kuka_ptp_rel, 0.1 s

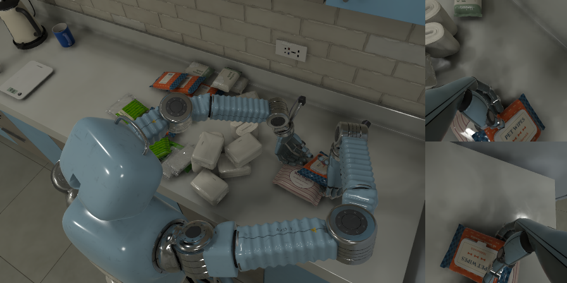R joints 76 80 -78 86 103 -79 142, 520 -344 73, 36 68 -64, -38 -51 -77, 74, tips 16 44 128, 25 134 127, 7 134 127, -12 135 122, -28 137 106. L joints 101 2 -92 46 109 -59 143, 553 -268 66, -2 -90 -43, -17 -42 89, 16, tips 16 -73 126, 25 -105 127, 6 -105 127, -11 -106 122, -27 -109 106. Torso joints 424. Camera -71 -398 1048, 44 37 -82, 50 -86 -11

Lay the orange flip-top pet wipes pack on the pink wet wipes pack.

L: PTP_REL {A1 -0.31, A2 -1.69, A3 0.58, A4 -3.57, A5 0.03, A6 -1.17, A7 -4.69}
L: GRIP(16.0)
